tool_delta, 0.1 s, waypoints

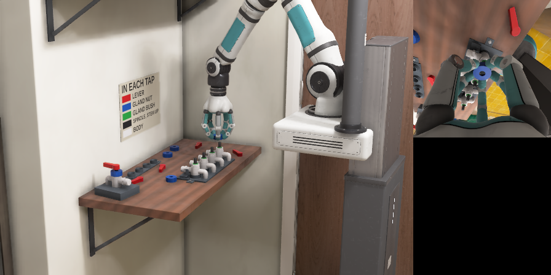R 41 567 2210, 0 100 0, 58 0 -81, 29, tips 0 -23 146, 23 -7 146, 13 18 147, -13 18 146, -21 -7 146. Base. Camera 666, 0 25 97, 100 0 0

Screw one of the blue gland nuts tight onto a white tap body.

R503506505500500493486t500512495i483505491m489485490r510486491l518506490 B500500501
